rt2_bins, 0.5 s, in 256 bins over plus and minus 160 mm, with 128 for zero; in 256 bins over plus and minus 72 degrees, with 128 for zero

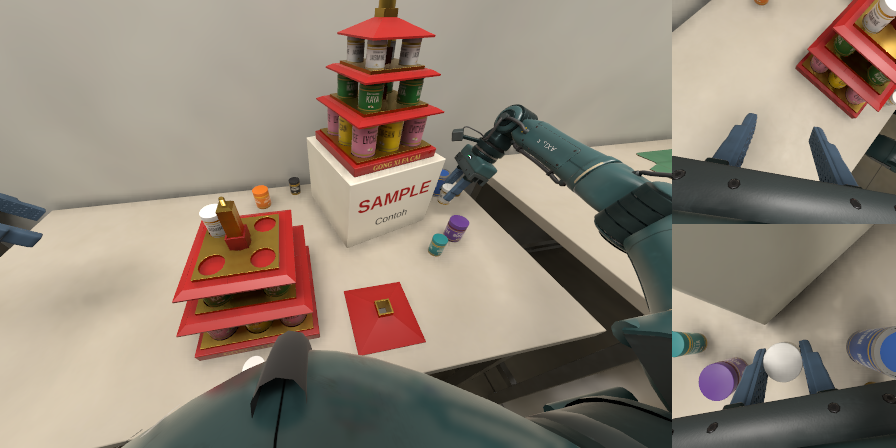R 568 -412 824, 10 39 -91, 97 -25 0, 35. L 415 382 975, 25 -43 -86, -86 -50 0, 60. Base. Head -10 44. Camera 110 -14 1198, 71 -12 -69, -17 -99 0

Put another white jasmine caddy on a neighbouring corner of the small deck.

0 58 161 158 128 128 133 200 128 128 128 128 128 128 117 128 128 128 128 128
